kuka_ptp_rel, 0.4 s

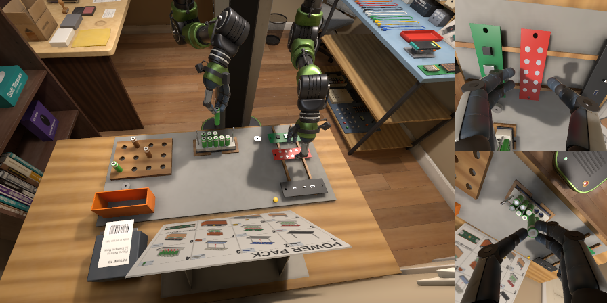R joints -26 -14 134 -43 -93 -119, 406 -159 191, 19 -1 -98, -69 71 -14, 10, tips 0 -14 145, 12 14 146, -12 13 147. L joints -15 -1 102 -10 -63 -163, 507 123 63, -2 -1 -100, 100 0 -2, 52, tips 0 35 146, 12 -34 147, -12 -34 147. Torso joints 693. Base. Camera 900 -199 688, -54 9 -84, 12 99 3

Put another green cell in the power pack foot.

R: PTP_REL {A1 0.12, A2 -1.53, A3 -8.87, A4 -0.24, A5 7.64, A6 7.05}
R: GRIP(0.0)
L: GRIP(51.8)
